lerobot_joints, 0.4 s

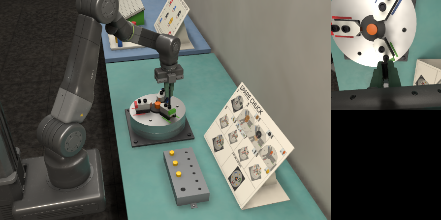R joints -41 37 83 0 59 -55, 487 284 209, 1 0 -100, 99 11 1, 8. Torso joints 509. Base. Camera 195 -969 1051, 17 79 -59, 98 -22 0
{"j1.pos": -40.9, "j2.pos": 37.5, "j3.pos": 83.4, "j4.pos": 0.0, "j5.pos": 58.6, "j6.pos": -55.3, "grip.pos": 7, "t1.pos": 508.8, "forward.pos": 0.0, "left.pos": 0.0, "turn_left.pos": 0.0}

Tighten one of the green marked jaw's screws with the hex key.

{"j1.pos": -40.7, "j2.pos": 38.1, "j3.pos": 82.4, "j4.pos": 0.0, "j5.pos": 59.4, "j6.pos": -38.7, "grip.pos": 36, "t1.pos": 508.7, "forward.pos": -0.1, "left.pos": -0.1, "turn_left.pos": 0.0}
